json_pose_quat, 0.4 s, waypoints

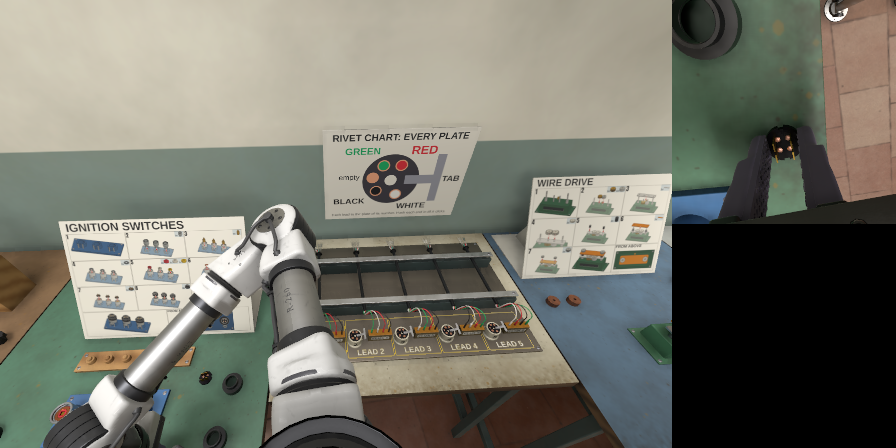R 350 312 16, 0 1 -100, -99 -12 -1, 22. Base. Camera 254 -4 677, 75 -4 -66, -5 -100 0
{"arm": {"position": [0.350, 0.312, 0.016], "rotation": [0.004, -0.748, 0.663, 0.000], "gripper": 0.022}, "base": [0.000, 0.000, 0.000]}

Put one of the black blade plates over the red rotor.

{"arm": {"position": [0.351, 0.312, 0.010], "rotation": [0.005, -0.748, 0.664, 0.000], "gripper": 0.009}}
